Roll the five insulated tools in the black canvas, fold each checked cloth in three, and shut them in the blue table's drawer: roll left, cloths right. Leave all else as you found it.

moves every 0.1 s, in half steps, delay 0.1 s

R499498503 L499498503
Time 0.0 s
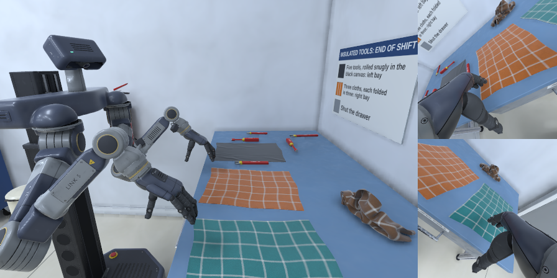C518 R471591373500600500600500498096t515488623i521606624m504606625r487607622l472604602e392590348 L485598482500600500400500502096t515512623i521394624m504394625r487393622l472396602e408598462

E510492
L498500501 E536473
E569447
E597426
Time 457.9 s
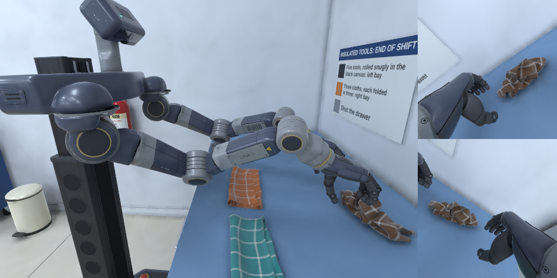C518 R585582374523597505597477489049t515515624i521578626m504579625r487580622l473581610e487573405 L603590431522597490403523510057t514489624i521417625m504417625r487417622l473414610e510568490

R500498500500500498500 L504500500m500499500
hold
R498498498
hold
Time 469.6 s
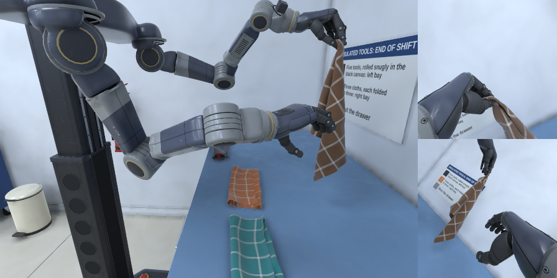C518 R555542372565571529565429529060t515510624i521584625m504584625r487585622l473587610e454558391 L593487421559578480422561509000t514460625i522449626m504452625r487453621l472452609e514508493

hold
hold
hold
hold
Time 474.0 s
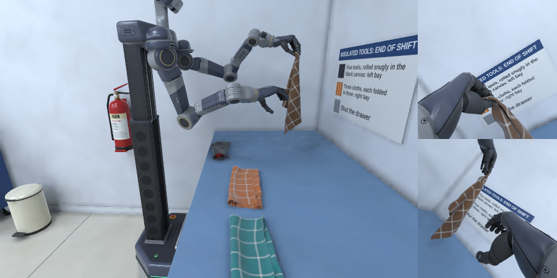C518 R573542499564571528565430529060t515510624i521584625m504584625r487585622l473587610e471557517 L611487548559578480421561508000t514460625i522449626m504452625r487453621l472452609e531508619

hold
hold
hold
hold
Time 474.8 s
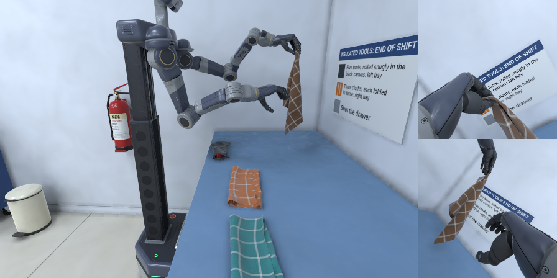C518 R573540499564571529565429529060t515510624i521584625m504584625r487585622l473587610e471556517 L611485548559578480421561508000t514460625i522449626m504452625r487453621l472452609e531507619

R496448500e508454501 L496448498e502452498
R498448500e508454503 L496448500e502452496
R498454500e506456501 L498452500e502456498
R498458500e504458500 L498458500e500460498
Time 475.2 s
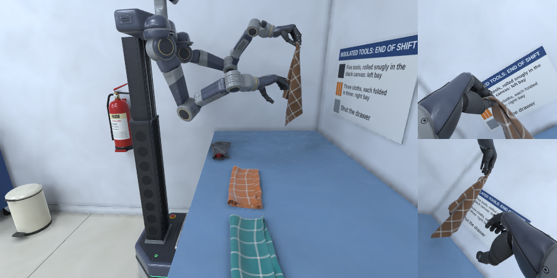C518 R573529499565571529565429529060t515510624i521584625m504584625r487585622l473587610e472547517 L611474548559578480421561508000t514460625i522449626m504452625r487453621l472452609e532497619

R498460500e502460500 L496462500e500462500
R496470500e496462500 L496470500e498468502
R496486500e496476500 L496484500e498482500
hold
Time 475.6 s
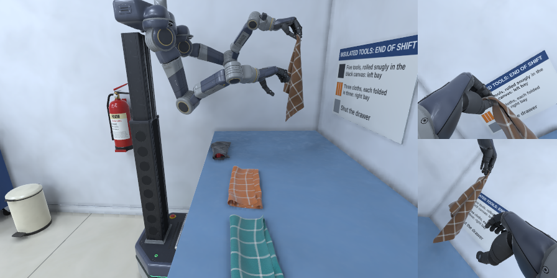C518 R573522499565571529565429529060t515510624i521584625m504584625r487585622l473587610e472538517 L611467548559578480422561508000t514460625i522449626m504452625r487453621l472452609e531488619

hold
hold
hold
hold
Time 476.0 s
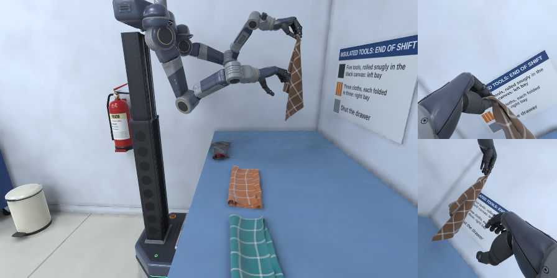C518 R573522499564571529565429529060t515510624i521584625m504584625r487585622l473587610e471538517 L611467548559578480421561508000t514460625i522449626m504452625r487453621l472452609e531488619

hold
hold
hold
hold
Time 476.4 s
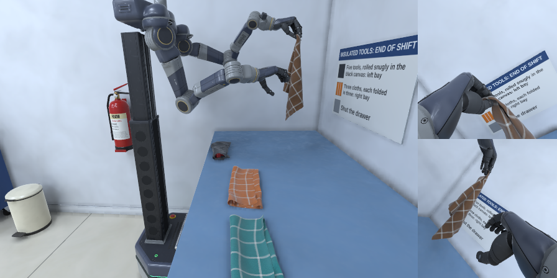C518 R573522499565571529565429529060t515510624i521584625m504584625r487585622l473587610e471538517 L610467548559578480421561508000t514460625i522449626m504452625r487453621l472452609e531488619

hold
hold
hold
hold
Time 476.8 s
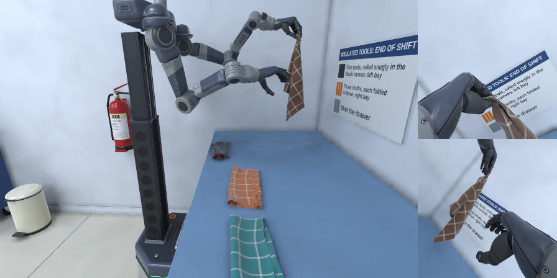C518 R573522499564571529565429529060t515510624i521584626m504584625r487585622l473587610e471538517 L611467548559578480421561508000t514460625i522449626m504452625r487453621l472452609e531488619

hold
hold
hold
hold
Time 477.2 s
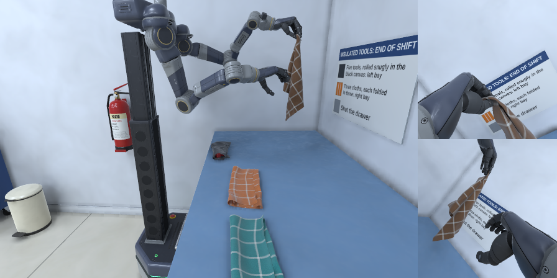C518 R573522499564571529565429529060t515510624i521584625m504584625r487585622l473587610e471538517 L611467548559578480421561508000t514460625i522449626m504452625r487453621l472452609e531488619

hold
hold
hold
hold
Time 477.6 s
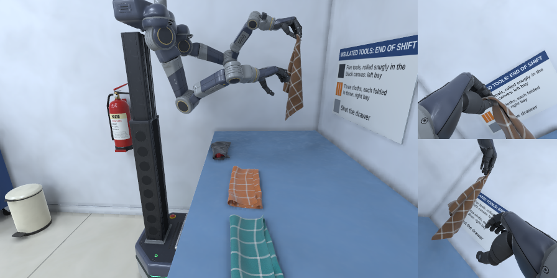C518 R573522499564571529565429529060t515510624i521584626m504584625r487585622l473587610e471538517 L611467548559578480421561508000t514460625i522449626m504452625r487453621l472452609e531488619

hold
hold
hold
hold
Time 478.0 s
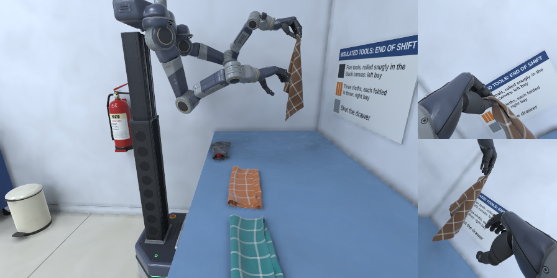C518 R573522499564571529565429529060t515510624i521584626m504584625r487585622l473587610e471538517 L611467548559578480421561508000t514460625i522449626m504452625r487453621l472452609e531488619

hold
hold
hold
hold
hold
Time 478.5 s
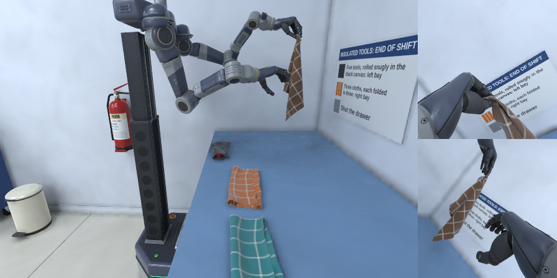C518 R573522499564571529565429529060t515510624i521584625m504584625r487585622l473587610e471538517 L611467548559578480421561508000t514460625i522449626m504452625r487453621l472452609e531488619

hold
hold
hold
hold
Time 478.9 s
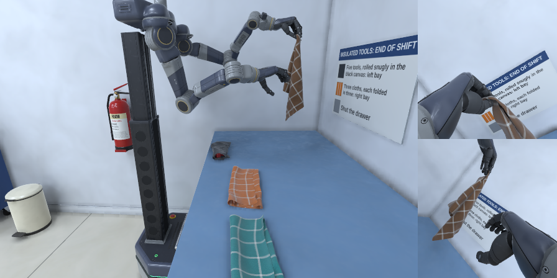C518 R573522499564571529565429529060t515510624i521584625m504584625r487585622l473587610e471538517 L611467548559578480421561508000t514460625i522449626m504452625r487453621l472452609e531488619

hold
hold
hold
hold
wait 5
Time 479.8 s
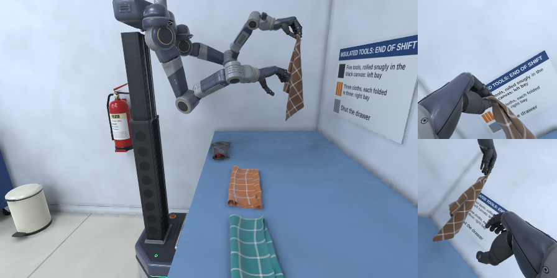C518 R573522499564571529565429529060t515510624i521584625m504584625r487585622l473587610e471538517 L611467548559578480421561508000t514460625i522449626m504452625r487453621l472452609e531488619

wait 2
R496500500
R494504505504500502500
R491510511511500505500e483508488
R486518518517498506500e470514479
R480526522521498510500e459516474
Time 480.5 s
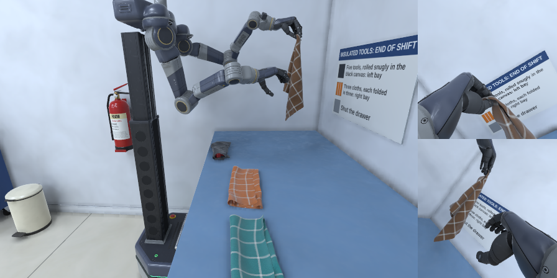C518 R572523500563571531566430526060t515510624i521584625m504584625r487585622l473587610e469538516 L611467548559578480421561508000t514460625i522449626m504452625r487453621l472452609e531488619

R474532525528498513500e450516467
R469536527534498516500e441516458
R463542528538498520500e437514452
R458548525541498524500e432510447
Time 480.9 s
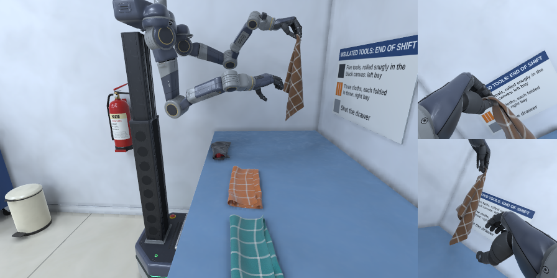C518 R567530506556569547573432513060t515510624i521584625m504584625r487585622l473587610e457542508 L611467548559578480421561508000t514460625i522449626m504452625r487453621l472452609e531488619

R454550519543500528500
R451552513546504531500
R449552508546506533500
R447550498544508536500e437484436
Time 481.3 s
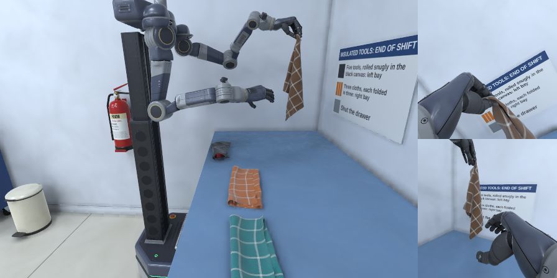C518 R557541511542560568585448492060t515510624i521584625m504584625r487585622l473587610e441543495 L611467548559578480421561508000t514460625i522449626m504452625r487453621l472452609e531488619

R451548491540510536500e443478438
R454544487536510532500e452476443
R460538482531512529500e459476452
R464532482527512525500e467478459
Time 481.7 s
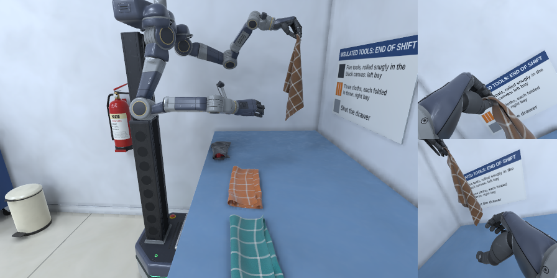C518 R547551510534546582594478474060t515510624i521584625m504584625r487585622l473587610e427538481 L610467548559578480422561508000t514460625i522449626m504452625r487453621l472452609e531488619

R472526483520510522500e476480466
R479518488514506515500e487486475
R487510493507504507500e495492487
hold
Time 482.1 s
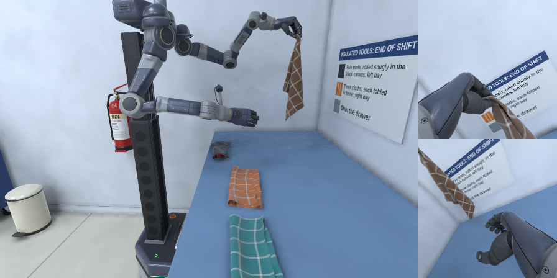C518 R541557506533538586594498465060t515510624i521584625m504584625r487585622l473587610e421534473 L610467548559578480421561508000t514460625i522449626m504452625r487453621l472452609e531488619

hold
hold
hold
L494500501502504500500
L490504503502508502500
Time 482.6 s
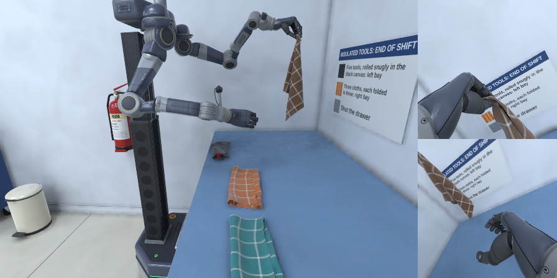C518 R540557506534538586593500464060t515510624i521584625m504584625r487585622l473587610e421533473 L610467548559578480421561509000t514460625i522449626m504452625r487453621l472452609e531488619

L487508505504512504500
L483512506507518505500
L479514508509524507500
L475516509509526509500
